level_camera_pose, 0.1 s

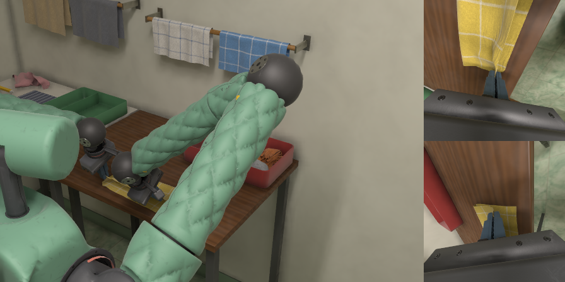R -148 865 1217, 33 80 50, -44 60 -66, 2. L -337 864 1333, 3 93 36, -56 31 -77, 2. Camera 903, 1 48 88, 100 -2 0
R463716554533580550456560434002 L416716583503593536444531423002

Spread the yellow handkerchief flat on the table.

R462718553535578553457563435003 L415718582505593537444533424003
